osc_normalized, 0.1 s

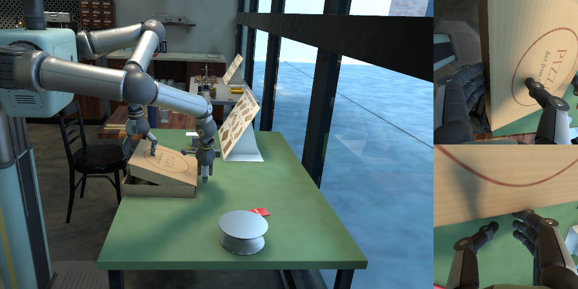R 633 3 843, 2 28 -96, 5 96 28, 24, tips 0 -22 145, 23 20 146, 0 20 147, -23 20 147. L 380 37 924, 10 0 -100, 99 -7 10, 72, tips 0 45 145, 23 -46 147, 0 -45 147, -23 -45 147. Base. Camera 564 -1242 1459, 8 93 -36, 100 -7 4

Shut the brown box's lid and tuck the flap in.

[0.000, 0.000, 0.000, 0.000, 0.000, 0.000, 0.61, 0.000, 0.000, 0.000, 0.000, 0.000, 0.000, 0.000, 0.000, 0.000, 0.000, 0.000, 0.000, 0.018, -0.002, -0.016, 0.000, 0.000, 0.000, 0.00, 0.000, -0.010, 0.000, 0.000, 0.009, 0.000, 0.000, 0.006, 0.000, 0.000, 0.000, 0.000, 0.000, 0.000, 0.000]
